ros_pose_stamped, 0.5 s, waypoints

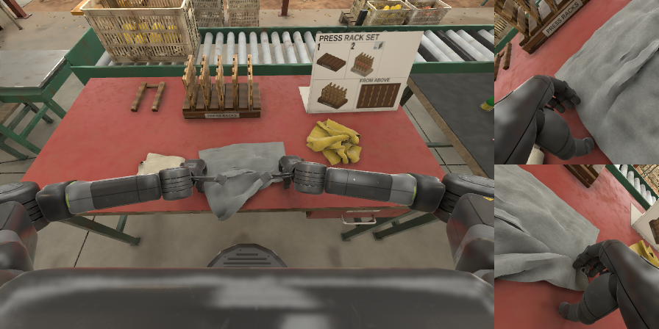R 383 -130 818, 0 0 -100, 100 5 0, 56, tips 15 11 124, 21 82 126, 4 82 125, -13 83 122, -27 85 109. L 369 157 818, 0 0 -100, -100 -4 0, 56, tips 15 -11 124, 21 -82 125, 4 -83 125, -12 -82 122, -28 -85 109. Base. Head 0 57. Camera 67 0 1415, 53 0 -85, 0 -100 0
right_pose: {position: {x: 0.3829, y: -0.1299, z: 0.8181}, orientation: {x: 0.690, y: 0.723, z: -0.001, w: 0.000}}
right_gripper: {position: 0.0563}
right_thumb: {thumb_x: 0.0152, thumb_y: 0.0110, thumb_z: 0.1242}
right_index: {index_x: 0.0209, index_y: 0.0823, index_z: 0.1256}
right_middle: {middle_x: 0.0040, middle_y: 0.0824, middle_z: 0.1251}
right_ring: {ring_x: -0.0127, ring_y: 0.0828, ring_z: 0.1215}
right_little: {little_x: -0.0274, little_y: 0.0849, little_z: 0.1089}
left_pose: {position: {x: 0.3691, y: 0.1568, z: 0.8181}, orientation: {x: 0.723, y: -0.691, z: -0.002, w: 0.001}}
left_gripper: {position: 0.0559}
left_thumb: {thumb_x: 0.0150, thumb_y: -0.0114, thumb_z: 0.1243}
left_index: {index_x: 0.0209, index_y: -0.0820, index_z: 0.1254}
left_middle: {middle_x: 0.0039, middle_y: -0.0826, middle_z: 0.1252}
left_ring: {ring_x: -0.0124, ring_y: -0.0824, ring_z: 0.1218}
left_little: {little_x: -0.0278, little_y: -0.0850, little_z: 0.1093}
base: {forward: 0.0000, left: 0.0000, turn_left: 0.000}
head: {pan: 0.001, tilt: 1.002}

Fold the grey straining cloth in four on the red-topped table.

right_pose: {position: {x: 0.3820, y: -0.1310, z: 0.8132}, orientation: {x: 0.690, y: 0.724, z: -0.001, w: 0.000}}
right_gripper: {position: 0.0562}
right_thumb: {thumb_x: 0.0153, thumb_y: 0.0111, thumb_z: 0.1243}
right_index: {index_x: 0.0205, index_y: 0.0825, index_z: 0.1258}
right_middle: {middle_x: 0.0041, middle_y: 0.0827, middle_z: 0.1250}
right_ring: {ring_x: -0.0126, ring_y: 0.0829, ring_z: 0.1215}
right_little: {little_x: -0.0273, little_y: 0.0849, little_z: 0.1089}
left_pose: {position: {x: 0.3685, y: 0.1573, z: 0.8108}, orientation: {x: 0.723, y: -0.691, z: -0.002, w: 0.001}}
left_gripper: {position: 0.0562}
left_thumb: {thumb_x: 0.0151, thumb_y: -0.0112, thumb_z: 0.1243}
left_index: {index_x: 0.0209, index_y: -0.0822, index_z: 0.1254}
left_middle: {middle_x: 0.0040, middle_y: -0.0826, middle_z: 0.1251}
left_ring: {ring_x: -0.0124, ring_y: -0.0826, ring_z: 0.1218}
left_little: {little_x: -0.0278, little_y: -0.0845, little_z: 0.1092}
head: {pan: 0.004, tilt: 1.001}
